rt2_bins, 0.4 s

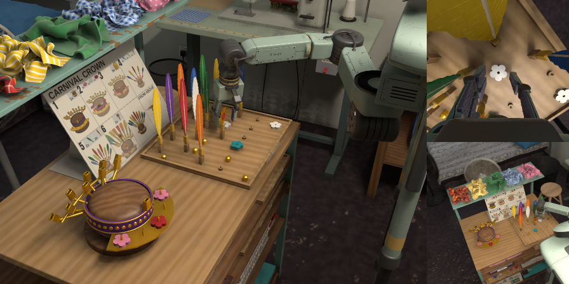R 698 -146 45, 11 -10 -99, -71 -70 0, 48. Base. Camera 154 1132 874, 35 -76 -56, -91 -42 1

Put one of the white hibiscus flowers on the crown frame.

0 129 127 119 128 128 128 153 128 128 128
